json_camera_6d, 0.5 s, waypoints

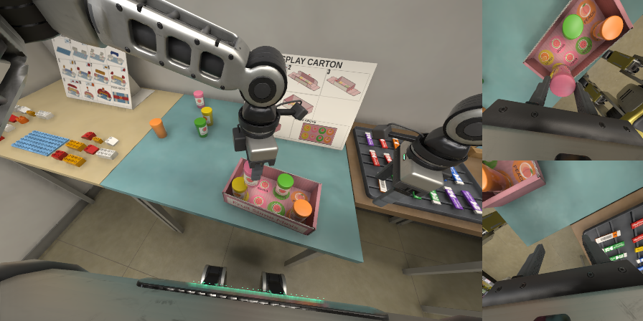R 346 68 397, 0 61 79, 52 -68 52, 73. L 30 14 386, 0 61 79, 15 78 -60, 46. Base. Head 6 52. Camera 483, 0 -61 -79
{"right": {"position": [0.346, 0.068, 0.397], "rotation": [-0.855, -0.410, 0.319, 0.519, -0.676, 0.523], "gripper": 0.073}, "left": {"position": [0.030, 0.014, 0.386], "rotation": [0.988, -0.119, 0.096, 0.152, 0.784, -0.602], "gripper": 0.046}, "base": [0.000, 0.000, 0.000], "head": [0.103, 0.909]}

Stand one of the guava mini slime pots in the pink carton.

{"right": {"position": [0.346, 0.068, 0.397], "rotation": [-0.855, -0.410, 0.319, 0.519, -0.675, 0.524], "gripper": 0.073}, "left": {"position": [0.051, 0.030, 0.374], "rotation": [0.992, -0.097, 0.081, 0.126, 0.781, -0.611], "gripper": 0.043}, "base": [0.000, 0.000, 0.000], "head": [0.104, 0.908]}
